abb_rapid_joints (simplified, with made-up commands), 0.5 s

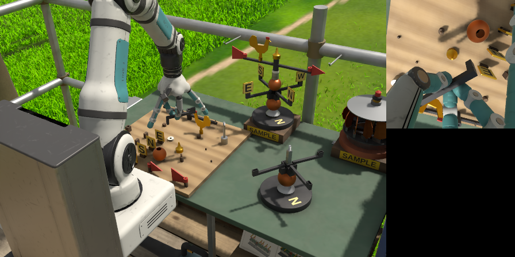R joints -18 22 111 0 47 -38, 530 158 182, 0 1 -100, 56 83 0, 4, tips 0 -11 146, 100 -33 140, 6 8 146, -6 8 146, -95 -31 143. Torso joints 652. Base. Camera -421 -590 901, 68 49 -54, 56 -83 -5
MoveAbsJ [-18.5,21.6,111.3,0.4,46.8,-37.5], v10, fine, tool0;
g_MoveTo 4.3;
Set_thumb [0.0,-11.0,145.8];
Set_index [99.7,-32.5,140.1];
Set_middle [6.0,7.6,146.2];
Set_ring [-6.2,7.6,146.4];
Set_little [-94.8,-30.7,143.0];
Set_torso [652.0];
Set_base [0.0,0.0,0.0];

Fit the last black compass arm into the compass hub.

MoveAbsJ [-1.7,16.7,112.4,0.2,50.8,-89.1], v300, fine, tool0;
g_MoveTo 0.0;
Set_thumb [0.0,3.9,135.8];
Set_index [99.6,-32.4,140.6];
Set_middle [-2.4,-3.9,137.3];
Set_ring [2.4,-3.9,137.4];
Set_little [-94.7,-30.7,143.1];
Set_base [-0.1,0.1,0.0];
